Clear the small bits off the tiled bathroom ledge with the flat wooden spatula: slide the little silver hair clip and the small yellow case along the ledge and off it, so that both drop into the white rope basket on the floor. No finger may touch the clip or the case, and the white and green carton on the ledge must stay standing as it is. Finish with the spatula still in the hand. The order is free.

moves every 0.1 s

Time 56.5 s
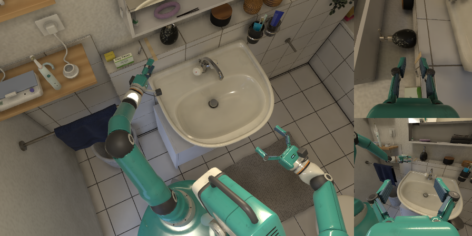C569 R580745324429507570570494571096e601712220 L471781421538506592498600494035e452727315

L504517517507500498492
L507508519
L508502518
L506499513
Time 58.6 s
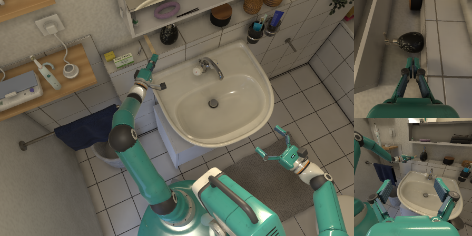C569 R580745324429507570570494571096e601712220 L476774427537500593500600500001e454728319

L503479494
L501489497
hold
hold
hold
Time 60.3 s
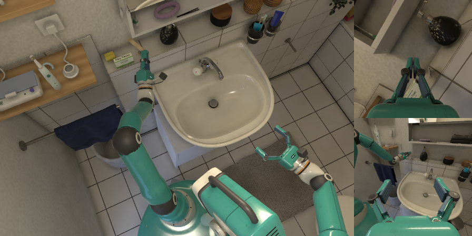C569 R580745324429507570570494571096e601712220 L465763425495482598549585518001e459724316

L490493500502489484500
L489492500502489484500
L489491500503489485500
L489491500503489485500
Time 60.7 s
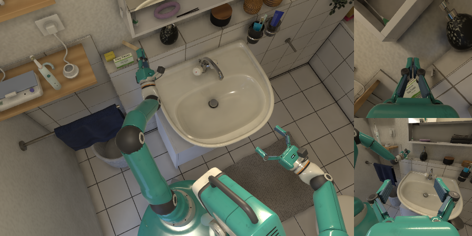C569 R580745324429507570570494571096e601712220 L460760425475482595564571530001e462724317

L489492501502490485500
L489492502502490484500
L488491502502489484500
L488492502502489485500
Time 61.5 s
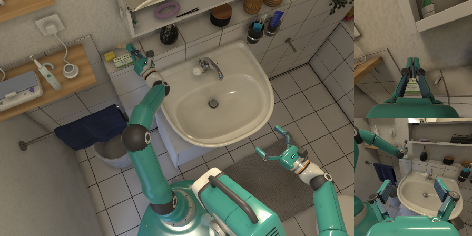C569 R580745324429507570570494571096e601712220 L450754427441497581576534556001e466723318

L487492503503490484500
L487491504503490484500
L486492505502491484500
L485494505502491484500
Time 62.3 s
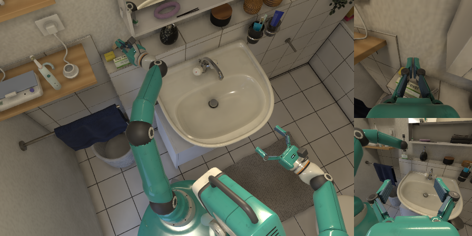C569 R580745324429507570570494571096e601712220 L440753431427521565567500574001e469726323

L500505500500499500500
L500501499
hold
hold
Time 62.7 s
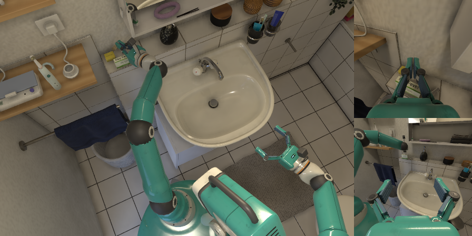C569 R580745324429507570570494571096e601712220 L439755431427521565566500575001e469727324

hold
hold
L499502500
L498505500
L497504497
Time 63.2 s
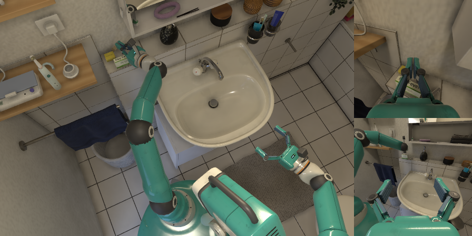C569 R580745324429507570570494571096e601712220 L439756431427521565566500575001e469727324

L493501490
L478498471
L464498453
L466498455
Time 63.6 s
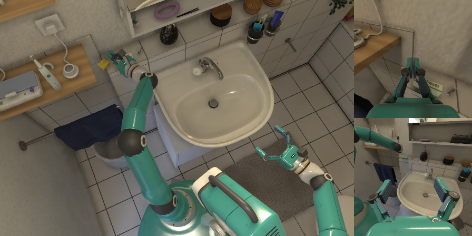C569 R580745324429507570570494571096e601712220 L428756417427520565567500574001e463721314

L477498468499500499500
L493495485499501499500
L505490493498502499500
L515487492495505497500
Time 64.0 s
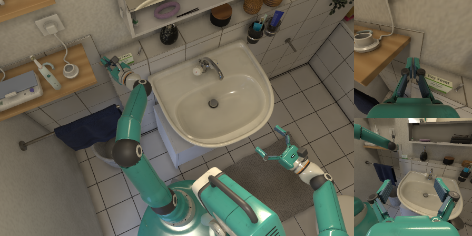C569 R580745324429507570570494571096e601712220 L427754410429523567569501573001e460717304

L523486487493509496500
L529490486492512495500
L533494490492514495500
L537496501493515495500
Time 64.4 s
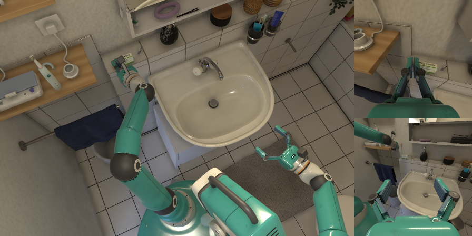C569 R580745324429507570570494571096e601712220 L440750405444536575581504559001e460714293

L540497512495515494500
L540497523496515494500
L537497529498515495500
L525496530500516496500
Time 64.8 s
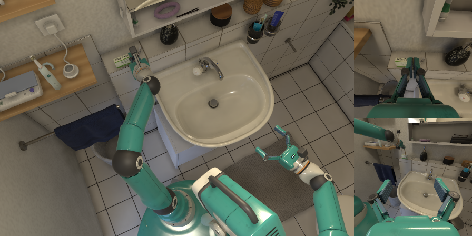C569 R580745324429507570570494571096e601712220 L456749415465544583592499539001e462714296

L512495529501517497500
L503494525501516499500
L500495523502513500500
L505499523501509501500
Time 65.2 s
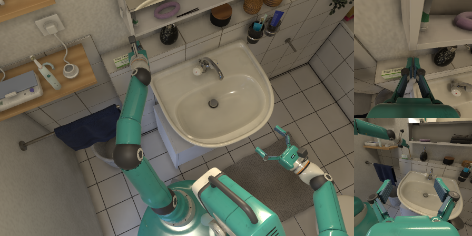C569 R580745324429507570570494571096e601712220 L458748426484543589598497519001e462716302

L510503523500504502500
L509506516499501502500
L505506508
L501503502
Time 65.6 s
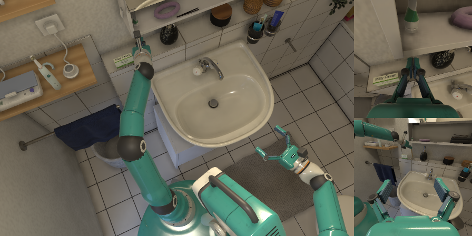C569 R580745324429507570570494571096e601712220 L462751432485543589599500517001e463719309

hold
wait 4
L500498499
hold
hold
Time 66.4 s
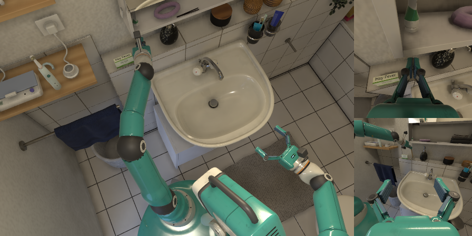C569 R580745324429507570570494571096e601712220 L462751432485543589599500517001e463719309

hold
L500502499
L500505499
L497506499
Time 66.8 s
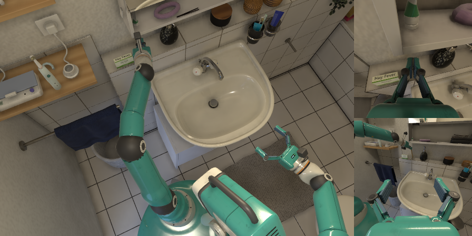C569 R580745324429507570570494571096e601712220 L462752432485543589599500517001e463719309

L492505499
L485502500500499500500
L480499501
L480499501500499501500
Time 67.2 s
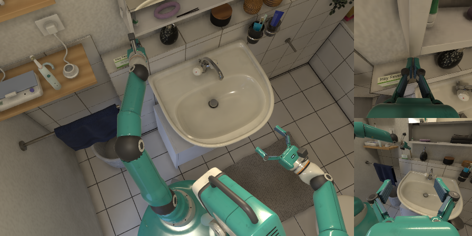C569 R580745324429507570570494571096e601712220 L455754432484543589598500518001e462719309

L484499500
L491498500
hold
hold
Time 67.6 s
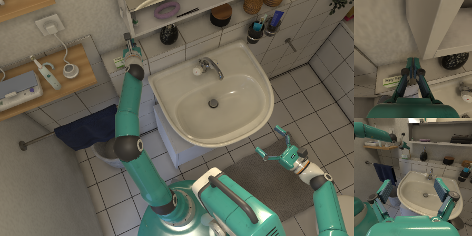C569 R580745324429507570570494571096e601712220 L452754432484543589598501518001e461720309

hold
hold
L496499498500497500500
L492499497500495500500
L486499495500491499500
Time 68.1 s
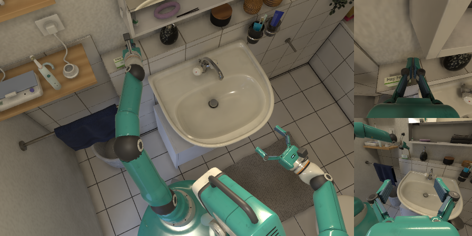C569 R580745324429507570570494571096e601712220 L450754432480543588598501522001e461720309

L480499493500486500500
L479498493500484500500
L481498494500483500500
L482498494500483500500
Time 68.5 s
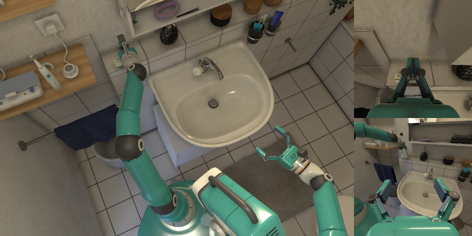C569 R580745324429507570570494571096e601712220 L443754429464543583592500540001e462720310

L483499494500483500500
L484499494500483501500
L486499494500483501500
L489499496500486500500
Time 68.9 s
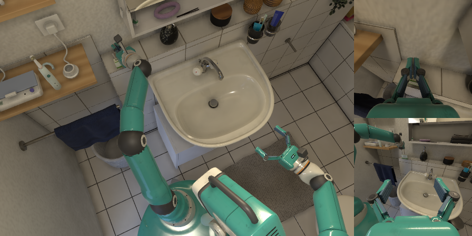C569 R580745324429507570570494571096e601712220 L435754427442543569577500564001e464722315

L491499497500490500500
L495499498500494500500
hold
L500499499
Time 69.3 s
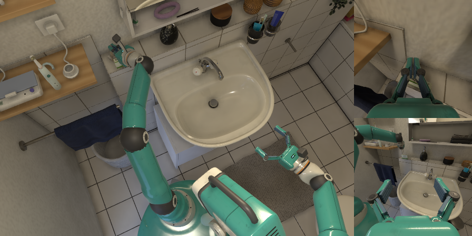C569 R580745324429507570570494571096e601712220 L432754426436543563570500572001e465723318

hold
hold
L498499497
L493499490
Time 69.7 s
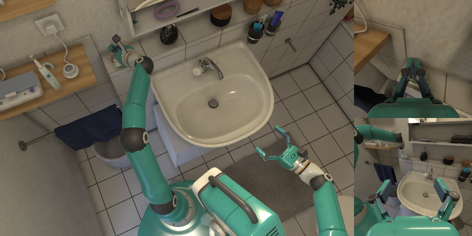C569 R580745324429507570570494571096e601712220 L432754426436543563570500571001e464723317

L478498469
L467498453
L474498461
L489498481
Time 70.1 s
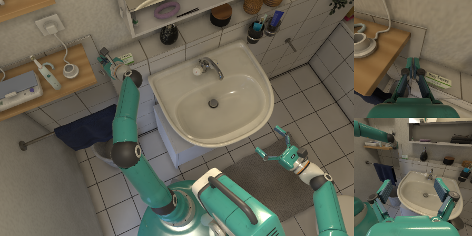C569 R580745324429507570570494571096e601712220 L422753410436543564570500571001e459717303

L502498493
L509496493
L517492486
L524491480
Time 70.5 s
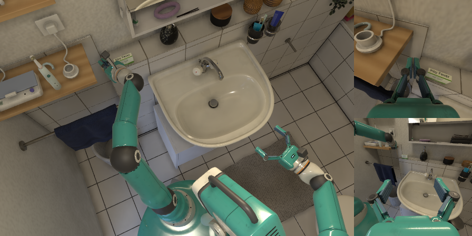C569 R580745324429507570570494571096e601712220 L425752406436543563570500571001e460715299

L528492476
L529494474
L528495474
L526495476
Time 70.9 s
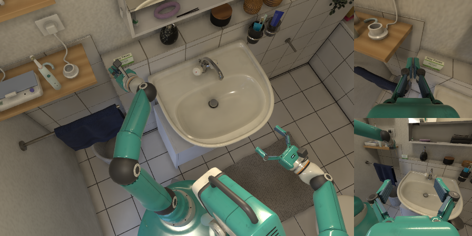C569 R580745324429507570570494571096e601712220 L437750395436543563570500571001e460713289

L519496482
L512497489
L506498495
hold
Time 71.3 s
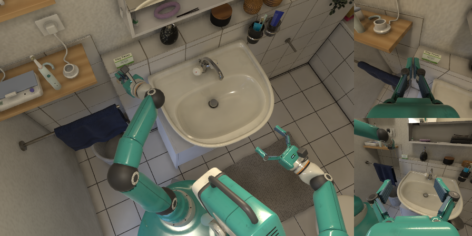C569 R580745324429507570570494571096e601712220 L443748390436543563570500571001e460712285

hold
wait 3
L501500500
hold
hold
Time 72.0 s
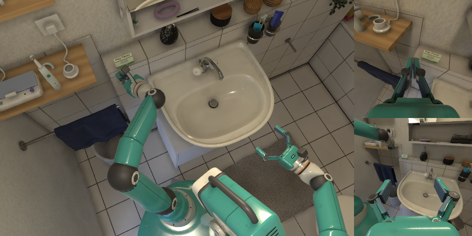C569 R580745324429507570570494571096e601712220 L444749390436543563570500571001e460712285

hold
R497502503501499500460 L503501498500499498500
R494506507502497499460 L508504496500499495500
R489512513504495498460 L514509495500499490500
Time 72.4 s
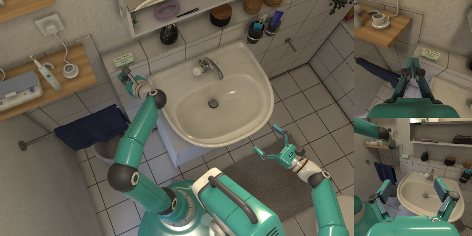C569 R578747326427506568568492573093e603712223 L446750389437547563569496572001e460712285

R484517518505493498500 L519512492501498486500
R479521523506492498460 L523515490501497483500
R478523525507491497460 L525516490500497482500
R477525526508490497472 L525516490500498482500
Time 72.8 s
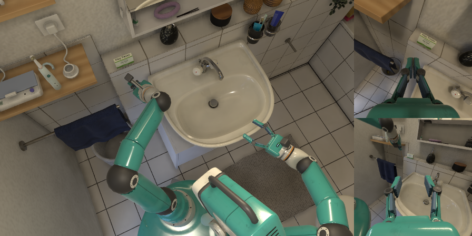C569 R569757337419503559557482580056e610713241 L456757385448560561563479575001e459712284

R477525526508490497500 L525516490500498482500
R477525525508491497500 L525515490500498482500
R477525525508491497500 L525515489500497482500
R477525525508491497500 L526516489500497482500
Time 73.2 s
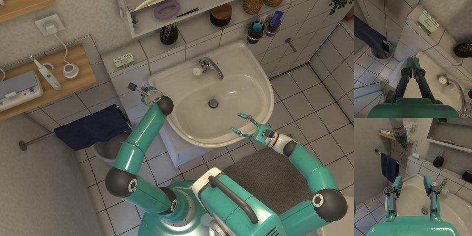C569 R560767347412501548546471584052e613719264 L466764381462571560554465577001e458712281

R476525525508491497500 L526515490500498482500
R476525525507491497500 L526515490500498482500
R476526525507491497500 L525515489500497482500
R476526524508491497500 L525515489500497482500
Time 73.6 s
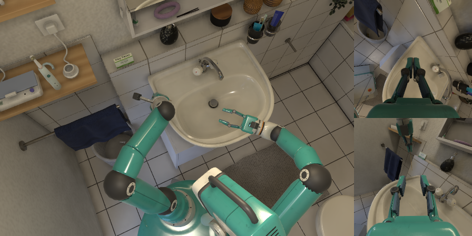C569 R549780359406500533530458586036e611729285 L479772375481579558537451579001e457712279

R477526524508492497500 L526514489500498482500
R477525524508492497500 L526514489500498482500
R476525524508492497500 L526514489500497482500
R475524523508492497500 L525513490500497483500
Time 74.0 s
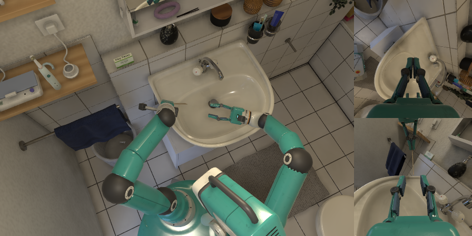C569 R538792370402502520516447583036e605743302 L490779371500581558519443580001e456712277

R475522521507493498500 L522511491500498484500
R474517516505495499500 L516508493500499488500
R473511512503497499492 L510505495500499493500
R474505508502499499500 L505502497500500497500
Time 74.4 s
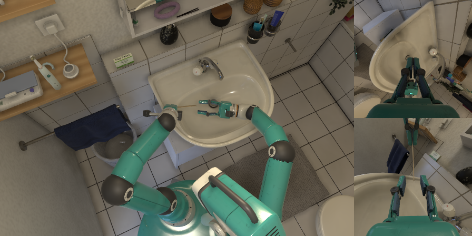C569 R527799377401502513509441580032e596754312 L497782368511581558509441580001e456713275

R475501504
R479499502
R483499502 L499498500
R488499501
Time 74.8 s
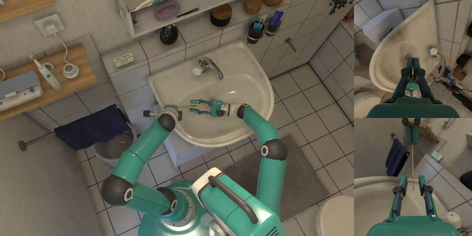C569 R518799378401503513509441580028e590756314 L497782368512580558509441580001e456713275

R493499500
R497498500
hold
hold
R500499500500500500472
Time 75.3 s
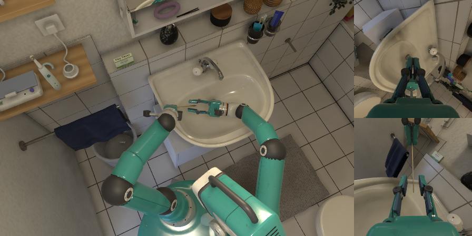C569 R517799379401503513509441580028e589756314 L497782368512581558509441580001e456713275

hold
hold
hold
hold
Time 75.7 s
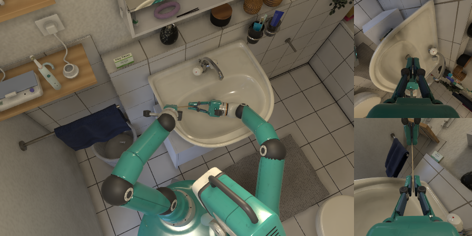C569 R517799379401503513509441580001e589756314 L497782368512581558509441580001e456713275

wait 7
R500498499
hold
hold
R500498499
hold
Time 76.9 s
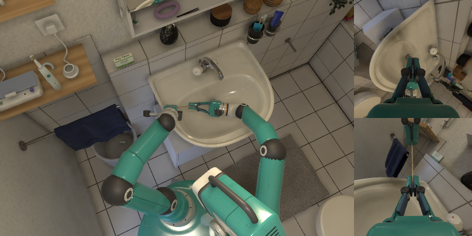C569 R517799379401503513509441580001e589756314 L497782368512581558509441580001e456713275

L500499500500500500528
hold
hold
hold
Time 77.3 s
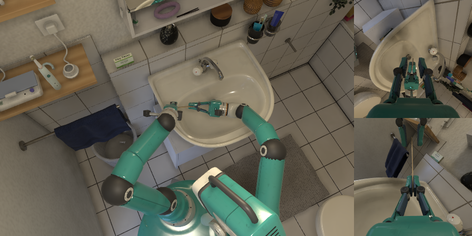C569 R517799378401503513509441580001e589756314 L497782368512581558509441580033e456713275

hold
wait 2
L500498498
L499495497
L498488492
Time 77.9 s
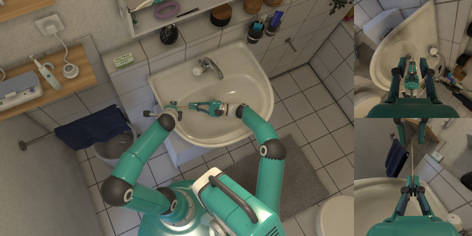C569 R517799378401503513509441580001e589756314 L496781368512581558509441580034e456713275

L496482488500499499526
L492479488500497499500
L488482493499494499500
L482492504498489497500
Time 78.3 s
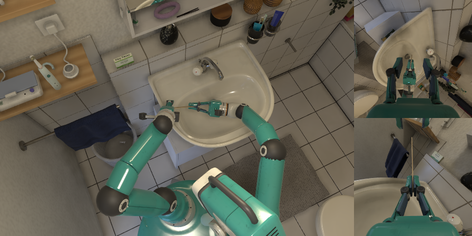C569 R517799378401503513509441580001e589756314 L492773364509581558503441581057e453714268

L476503514497485496500
L474510520497483496500
L474514522497483496500
L474517522497483496500
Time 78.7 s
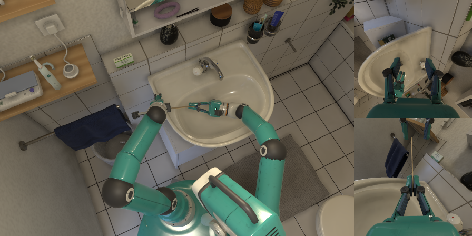C569 R517799378401503513509441580001e589756314 L481779373501583555479446582060e456712274

L475519521497482495500
L477521520497482495500
L478523519498482495500
L478525517498482495500
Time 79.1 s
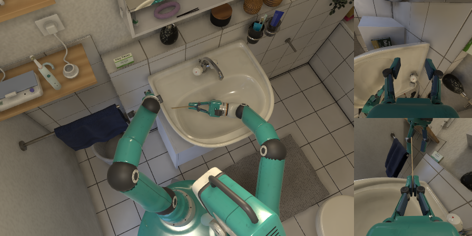C569 R517799378401503513509441580001e589756314 L471789381494586550453453575060e459712285

L479527516498482495500
L481529514499482495500
L482531512499482495500
L483532509499482495500
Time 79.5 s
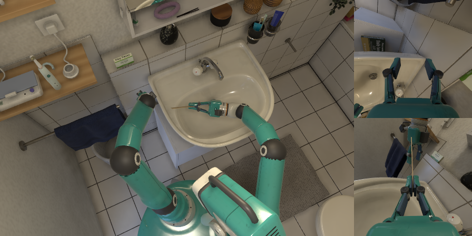C569 R517799378401503513509441580001e589756314 L464800387488588546434459563060e460715298

L484532508500483495500
L485533507500483494500
L486533505500482494500
L487533504500482494500
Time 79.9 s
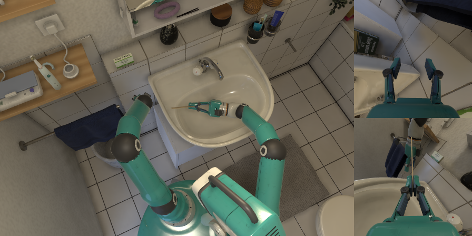C569 R517799378401503513509441580001e589756314 L457817390484590541415467540060e459720309

L488533504500483494500
L489534503500483493500
L491535502499483493500
L493536502499483493500
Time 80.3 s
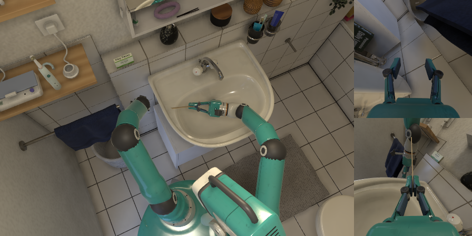C569 R517799378401503513509441580001e589756314 L453833392484592535404477517060e457727319

L495538502500484492500
L497541501499485492500
L498545500498486493500
L499549498498489495500
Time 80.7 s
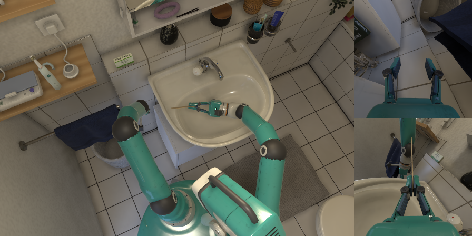C569 R517799378401503513509441580001e589756314 L451853393487595530401488495060e454739330

L500551497498492497500
L501551496497497499500
L502551495497501500500
L502550493498505501500
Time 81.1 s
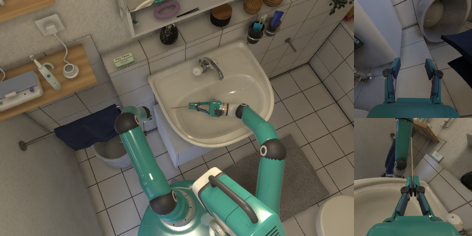C569 R517799378401503513509441580001e589756314 L452876391488596525401489493060e452755341

L501550492498508502500
L500550491498510504500
L500550489498511505500
L497549485498512507500
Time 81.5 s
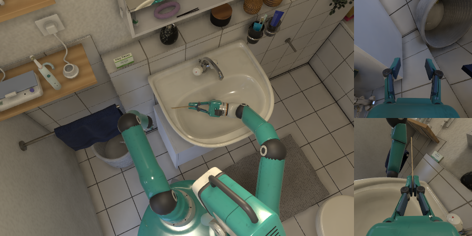C569 R517799378401503513509441580001e589756314 L452899386486596523402483509060e451773347

L494547482499512509500
L488544479499512511500
L485542477498512511500
L480540475498511512500
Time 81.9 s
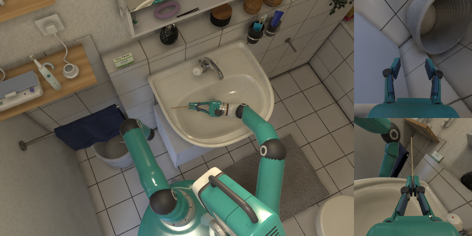C569 R517799378401503513509441580001e589756314 L447919377475594524409469527060e449792349

L478538472499511512500
L476536471499511512500
L475535471499511512500
L475533472499511512500
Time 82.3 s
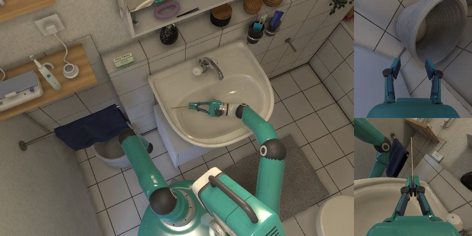C569 R517799378401503513509441580001e589756314 L436936365463589528421454542060e444811343

L477529474500510512500
L483521480500507509500
L489513487500504505500
L494505494500502503500
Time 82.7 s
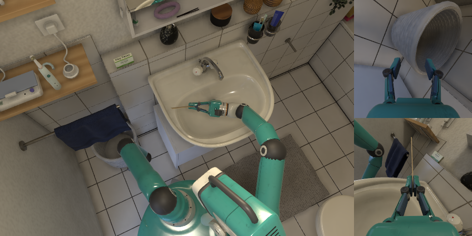C569 R517799378401503513509441580001e589756314 L429944357456584532431446549060e441824336

L499501497
hold
hold
L497504502500500500494
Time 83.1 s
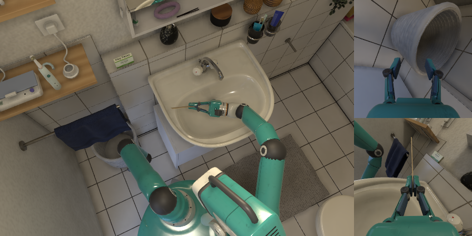C569 R517799378401503513509441580001e589756314 L429944357455584532432445549060e441825335

L494510505
L491517507
L489522509
L488525510
